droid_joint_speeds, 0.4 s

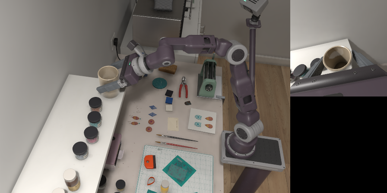R joints 43 25 62 74 139 -39 23, 678 13 555, 84 2 -55, 2 -100 0, 93. Camera 428 708 1304, 9 -65 -76, -99 -16 2

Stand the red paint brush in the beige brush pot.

[0.14, -0.08, 0.10, 0.07, 0.08, -0.01, -0.04, 0.16]
